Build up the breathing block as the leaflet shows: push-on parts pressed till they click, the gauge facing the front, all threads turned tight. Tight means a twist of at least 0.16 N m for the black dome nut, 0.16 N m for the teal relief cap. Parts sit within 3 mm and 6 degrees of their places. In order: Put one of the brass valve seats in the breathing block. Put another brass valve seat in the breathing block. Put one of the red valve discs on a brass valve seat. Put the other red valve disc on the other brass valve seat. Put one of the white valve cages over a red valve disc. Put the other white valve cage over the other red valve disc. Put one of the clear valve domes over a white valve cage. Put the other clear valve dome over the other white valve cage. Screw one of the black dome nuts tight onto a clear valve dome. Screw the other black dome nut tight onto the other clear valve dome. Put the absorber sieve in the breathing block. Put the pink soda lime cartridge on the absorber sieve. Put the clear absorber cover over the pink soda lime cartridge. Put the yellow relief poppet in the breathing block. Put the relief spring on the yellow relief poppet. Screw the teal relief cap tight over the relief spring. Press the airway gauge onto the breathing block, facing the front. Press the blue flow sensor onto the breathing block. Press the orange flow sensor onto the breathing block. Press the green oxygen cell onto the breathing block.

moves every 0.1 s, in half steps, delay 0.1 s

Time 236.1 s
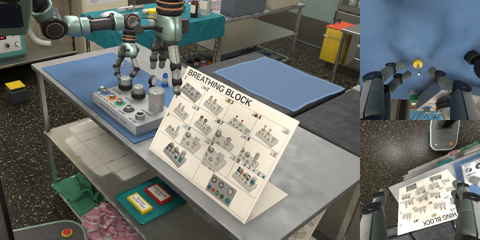C530 R498596457500600500466500594126t500425646i512574647m488574647e445500410 L453674627494595468588490453040t500526645i512463647m488475647e385616610

L496450495522500496500i500512500
L496464492538500495500
L495474487542500493500
L491480484537500492500
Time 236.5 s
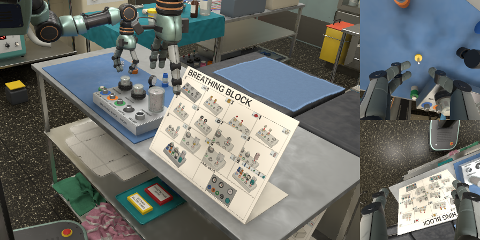C530 R498596457500600500466500594126t500425646i512574647m488574647e444499410 L453667626497599487588496452035t500526645i512474647m488475647e381619607

L492488490522500496500
L495496497
hold
hold
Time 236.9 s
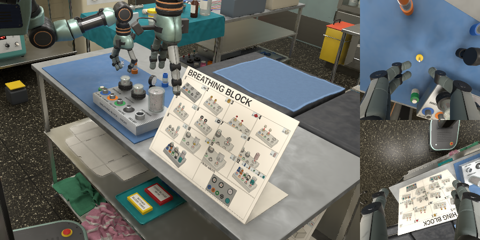C530 R498596456500600500466500594126t500425646i512574647m488574647e445499410 L452665625500600501588500452034t500526645i512474647m488475647e378622599

hold
hold
L497474498t500496501i500506500m500505500
L497454500
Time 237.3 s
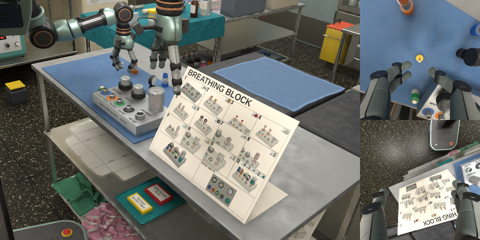C530 R498596456500600500466500594126t500425646i512574647m488574647e445499410 L452663625500600500588500452033t500525645i512475647m488475647e378622600

L499444502t500495500m500505500
L497450500t500491497i500507498m500507498
L497466500t500498499i500502499m500501499
Li500499500m500500501
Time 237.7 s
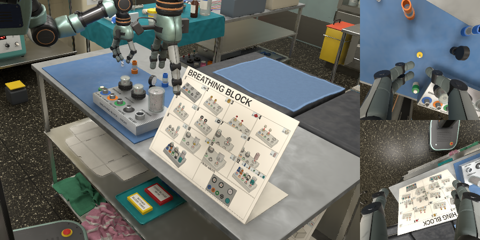C530 R498596456500600500466500594126t500425646i512574647m488574647e445499410 L452653625500600500587500452018t500518644i512483646m488482646e380621602

Lt500503501i500498501m500498501
hold
B500499500
B501491500
B501475500
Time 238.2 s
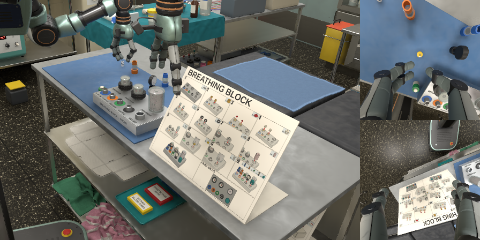C530 R498596456500600500467500594126t500425646i512574647m488574647e445499409 L452654624500600500587500452023t500520645i512481647m488480647e380621601

B502459500
B502450500
L505492482 B502450499
B501456499
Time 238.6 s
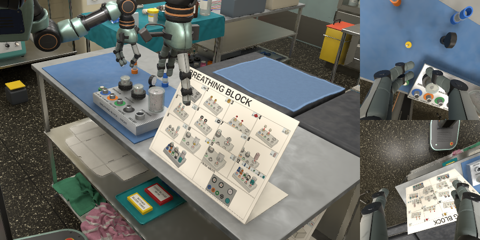C530 R506596437500600500467500594126t500425646i512574647m488574647e452500391 L460653605500600500587500451023t500520645i512481647m488480647e387621584

B501470499
hold
hold
hold
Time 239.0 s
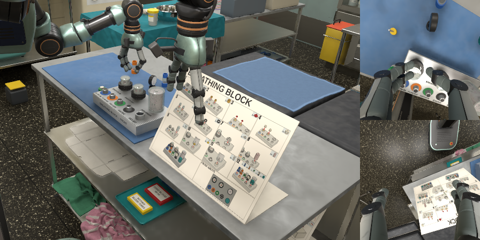C530 R508596429500600500467500594126t500425646i512574647m488574647e455498385 L462653598500600501587501451023t500520645i512481647m488480647e390621577

hold
hold
hold
hold
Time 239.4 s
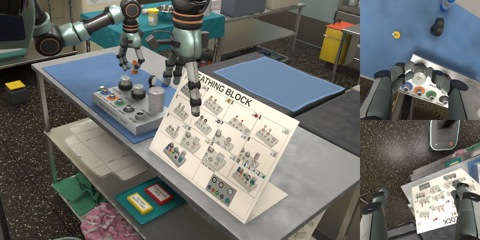C530 R508596431500600500467500594126t500425646i512574647m488574647e454499385 L462654599500600500587500451023t500520645i512481647m488480647e390621577

hold
hold
hold
L495500507
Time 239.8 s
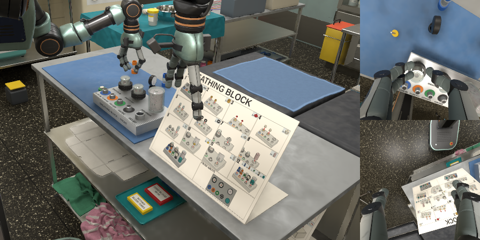C530 R508596431500600500467500594126t500425646i512574647m488574647e455499385 L462654599500600500587500451023t500520645i512481647m488480647e390621577

L487506525
L476516552
L465528575
L459538591
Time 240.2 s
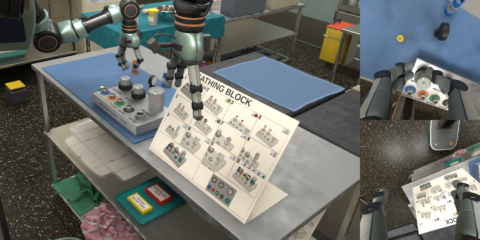C530 R508596430500600500467500594126t500425646i512574647m488574647e455500385 L458657609500600500587501451023t500520645i512481647m488480647e384618586

L460548589
L465554578
L479552548
L491542520
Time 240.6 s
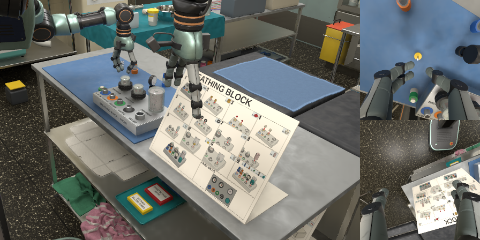C530 R507596431500600500467500594126t500425646i512574647m488574647e455499385 L451668625500600500587500451023t500520645i512481647m488480647e378613594

L494526505
hold
hold
hold
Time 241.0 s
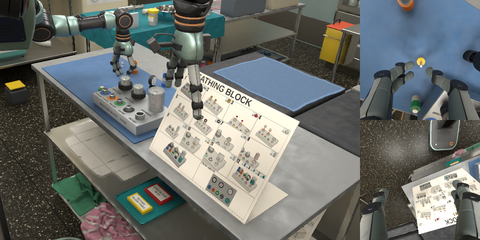C530 R508596431500600500467500594126t500425646i512574647m488574647e455499385 L451671626500600500587500451023t500520645i512481647m488480647e378614594

L500510497t500497500i500505500m500504500
L500522493t500496500i500506500m500505500
L500522493t500496500i500506500m500505500
L500516497t500496501i500506500m500505500
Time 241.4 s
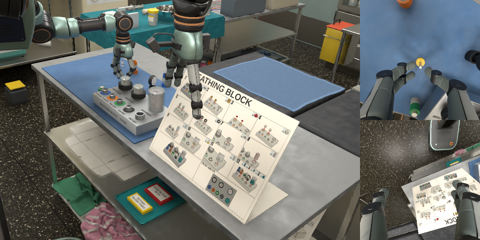C530 R508596431500600500467500594126t500425646i512574647m488574647e455499385 L451675625500600500587500451016t500518645i512485647m488484647e378614592

L498508499t500496501i500506500m500505500
Lt500495500i500506500m500505500
Lt500494500i500506500m500505500
L497498500t500494500i500506500m500505500
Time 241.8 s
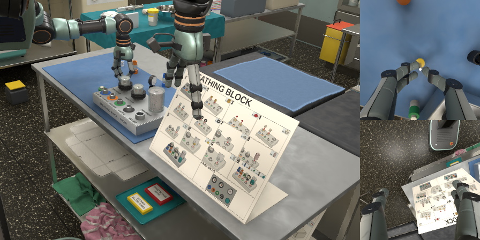C530 R508596431500600500467500594126t500425646i512574647m488574647e455499385 L451676625500600500587500451004t500512646i512492647m488490647e379615591

Lt500495500m500505500
Lt500498499i500503499m500501500
Lt500496497i500505497m500502498
Lt500493496i500508496m500504498
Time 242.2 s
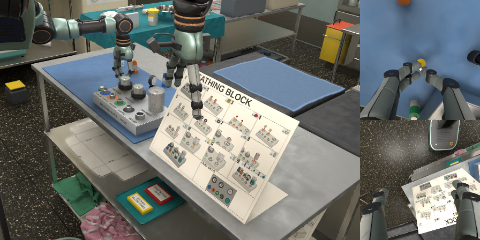C530 R508596431500600500467500594126t500425646i512574647m488574647e455499385 L451676625500600500587500451000t500509646i512494648m488493646e379615592

L498494499t500492496i500508496m500505498
L498466499498500499500i500508496
L497434500t500493497i500509496m500502499
L498408503
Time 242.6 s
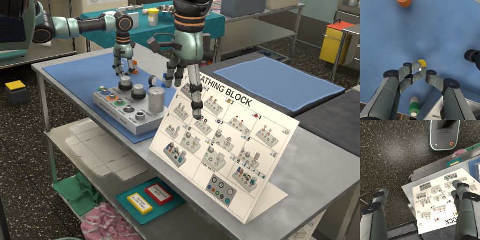C530 R508596431500600500467500594126t500425646i512574647m488574647e455499385 L451670625500600500587499451000t500508645i512494647m488497645e377613594

L497396500
L497406500
L498422499
L498456499
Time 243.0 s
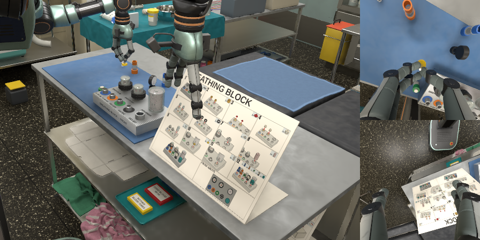C530 R508596431500600500467500594126t500425646i512574647m488574647e455499385 L451650625501600500587499451000t500508645i512494647m488497645e376608601

hold
hold
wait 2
B500499500
B500494500
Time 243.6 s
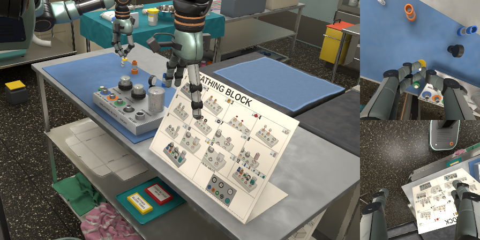C530 R508596431500600500467500594126t500425646i512574647m488574647e455499385 L451649625500600499587499451000t500508645i512494647m488497645e377607602

B499485500
R499500494 B499473500
B498462500
B498453500
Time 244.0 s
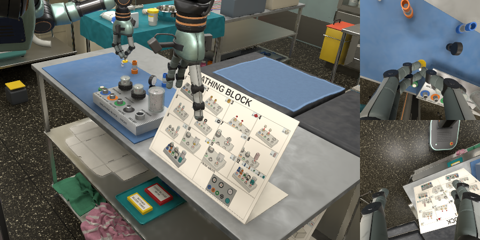C530 R509595425500600499467501594126t500425646i512574647m488574647e458500375 L453649619500600499587499451000t500508645i512494647m488497645e380607592

B497445501
B497439501
B497436501
B497433500
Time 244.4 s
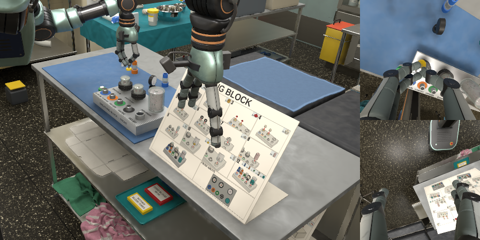C530 R516596404500600500467500594126t500425646i512574647m488574647e463500357 L459648598500600499587499451000t500508645i512494647m488497645e385607575

B496432500
B496433500
B497436501
B498440501
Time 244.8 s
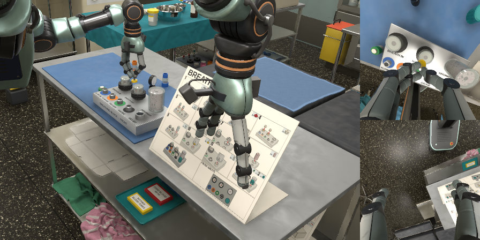C530 R525596373500600500466500594126t500425646i512574647m488574647e473500324 L468649567500600499587500452000t500508645i512494647m488497645e394607541

Lt500494498i500510495 B498448501
B498457500
B498466500
B499477500
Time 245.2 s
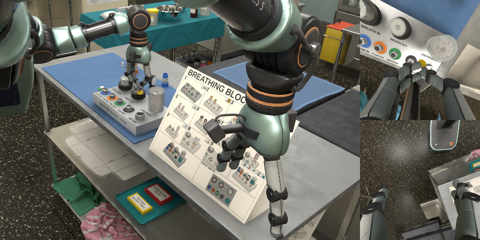C530 R532596352500600500466500594126t500425646i512574647m488574647e479499306 L475648546500600500588500452000t500508645i512494647m488497645e400607522

B499487500
hold
hold
hold
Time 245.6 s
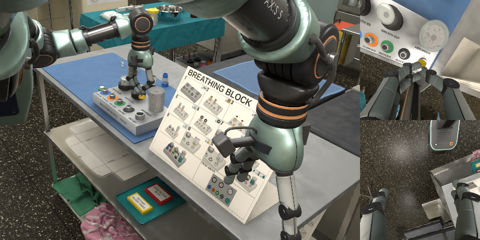C530 R533596348500600500466500594126t500425646i512574647m488574647e480499302 L476648542500600500588500452000t500508645i512494647m488497645e401607519

hold
hold
hold
L498502479
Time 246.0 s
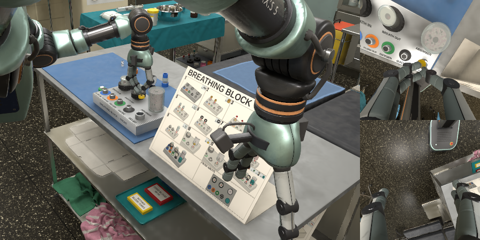C530 R533596349500600500466500594126t500425646i512574647m488574647e480500302 L475649543500600499588499452000t500508645i512494647m488497645e401607519

L495510465502500501500
L495528462
L496540471
L497538483
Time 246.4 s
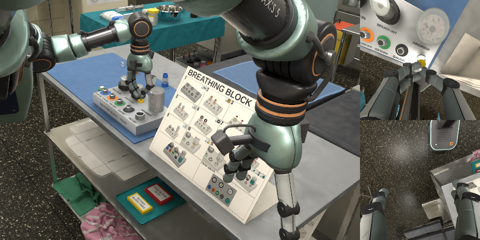C530 R533596348500600500466500594126t500425646i512574647m488574647e480500302 L475653536500600500588500452000t500508645i512494647m488497645e400612513

L497528493
L498516499
hold
hold
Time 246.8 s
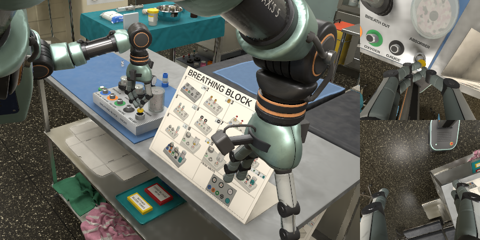C530 R533596348500600500466500594126t500425646i512574647m488574647e480499302 L475658535500600500588500452000t500508645i512494647m488497645e400613511

hold
L499500502510500502500
L498504503518500505500
L499504502514500505500
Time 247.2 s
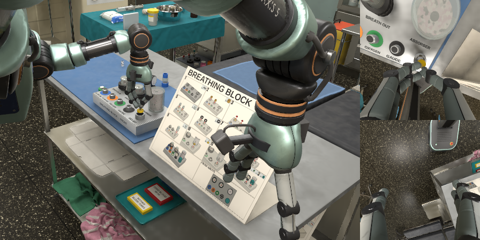C530 R533596348500600500466500594126t500425646i512574647m488574647e480499302 L475659535498600505588504452000t500508645i512494647m488497645e401615508

L497500500
hold
hold
hold
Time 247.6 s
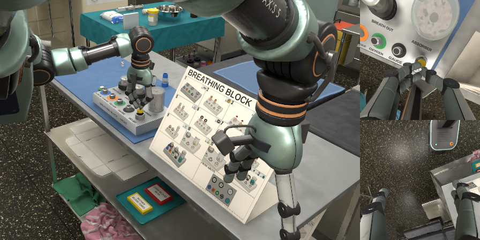C530 R533596348500600500466500594126t500425646i512574647m488574647e480499302 L475659535497600509587507452000t500508645i512494647m488497645e402616507

hold
hold
L497500500
hold
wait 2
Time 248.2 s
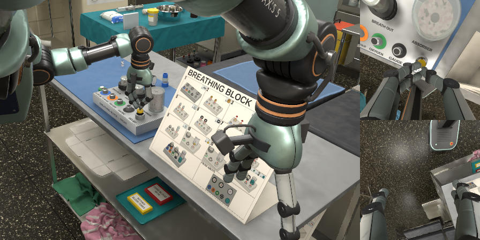C530 R533596348500600500466500594126t500425646i512574647m488574647e480499302 L475659536497600509587507452000t500508645i512494647m488497645e402616508

L498500499
L498502496502500501500
L498506496
L498512499
L497520500
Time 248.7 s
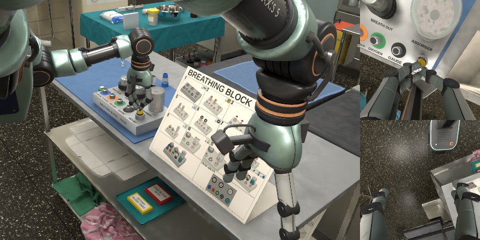C530 R533596348500600500466500594126t500425646i512574647m488574647e480499302 L475661535496599510587508452000t500508645i512494647m488497645e402616506

L497522500
L498516499
L498510499
hold
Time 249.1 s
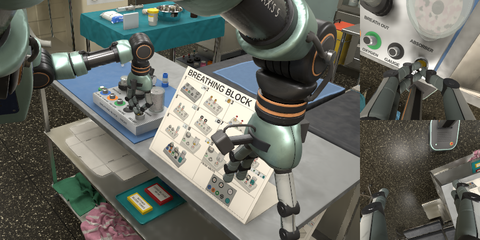C530 R533596348500600500466500594126t500425646i512574647m488574647e480499302 L475665535496599509587508452000t500508645i512494647m488497645e402617505

hold
hold
Lt500497499i500505498
Lt500499500i500501500m500501500
Lt500502500i500499500m500498500
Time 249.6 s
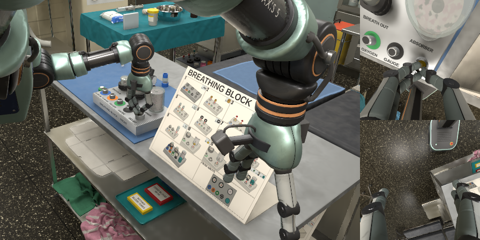C530 R533596348500600500466500594126t500425646i512574647m488574647e480499302 L475665535496599509587508452000t500508645i512493647m488497645e402617505

Lt500503500i500498500m500497500
Lt500505500i500497499m500495500
Lt500509500i500491499m500491501
Lt500518500i500484499m500483501
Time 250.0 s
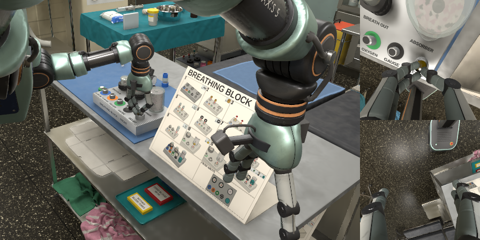C530 R533596348500600500466500594126t500425646i512574647m488574647e480499302 L475665535496599510587508452002t500511645i512490647m488494645e402617505

Lt500519500i500487500m500485501
Lm500489501
Lt500502500
L497486500494500498500t500496501
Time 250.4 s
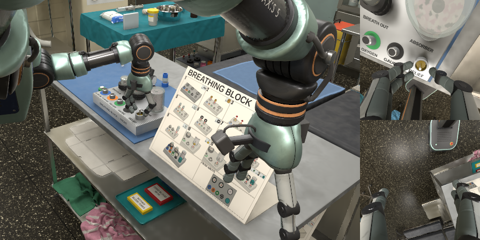C530 R533596348500600500466500594126t500425646i512574647m488574647e480499302 L475665535496599510587508452035t500530645i512477647m488478646e402617505

L496466502485500494500
L498452503483500493500
L496450502489500495500t500499500
L497460500
